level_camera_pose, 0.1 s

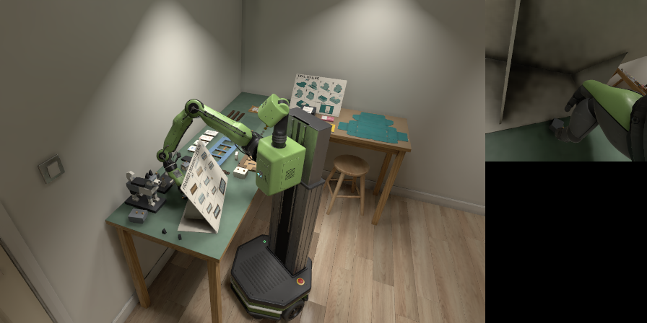R -288 1027 1196, 6 100 -2, 71 -6 -70, 24, tips 15 20 125, 15 74 125, 7 44 74, -10 40 66. Base. Camera 1072, 1 57 82, 100 -2 0
R428757549506600498571494430024t500500500i500500500m500500500r500500500 B500500500

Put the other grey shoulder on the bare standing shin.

R428757549506600499571495430024r500500499
